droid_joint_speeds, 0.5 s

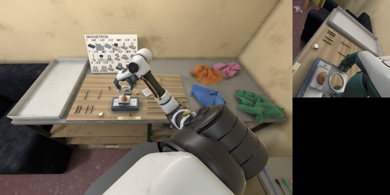R joints 18 26 119 50 -99 -18, 460 -245 187, 1 1 -100, 74 68 1, 54, tips 14 12 124, 23 80 125, 6 83 125, -10 43 56, -22 42 51. Torso joints 442. Base. Head -41 53. Camera 48 -53 677, 45 -39 -80, -65 -76 0

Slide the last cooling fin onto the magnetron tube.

[-0.08, -0.21, -0.20, -0.13, 0.08, -0.39, 0.59, 0.000, 0.000, 0.000, 0.000, 0.000, 0.000, 0.000, 0.000, 0.000, 0.000, 0.000, 0.000, 0.000, 0.000, 0.000, 0.000, 0.000, 0.000, 0.000, 0.00, 0.00]
